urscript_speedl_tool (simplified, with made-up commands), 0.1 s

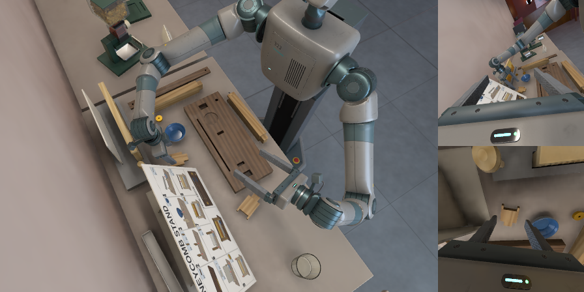R -197 1099 480, 24 97 6, -28 1 96, 79. L 111 808 319, -74 19 64, 66 37 66, 128. Base. Camera 1178, 1 91 42, 100 -1 0

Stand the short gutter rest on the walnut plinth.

right: speedl(in_tool([-0.006, 0.001, -0.002, 0.00, 0.00, 0.00]), a=5)
right: rq_move(98)
left: speedl(in_tool([0.000, 0.000, 0.000, 0.00, 0.00, 0.00]), a=5)
left: rq_move(0)
set_base([0.000, 0.000, 0.00])
